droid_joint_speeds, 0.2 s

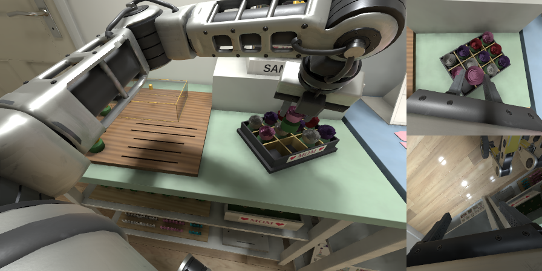R joints 134 105 -105 141 -74 115 -139, 221 -360 93, 0 0 -100, 0 100 0, 110. L joints 101 19 -83 104 -108 99 89, 473 31 135, 49 7 -87, 13 -99 -1, 39. Torso joints 224. Base. Head 32 42. Camera 110 44 343, 62 39 -68, 53 -85 0

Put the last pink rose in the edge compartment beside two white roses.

[0.00, 0.00, 0.00, 0.00, 0.00, 0.00, 0.00, 0.00, 0.00, -0.30, -0.03, -0.25, -0.04, -0.01, 0.05, 0.73, 0.000, 0.000, 0.000, 0.00, 0.00, 0.00]
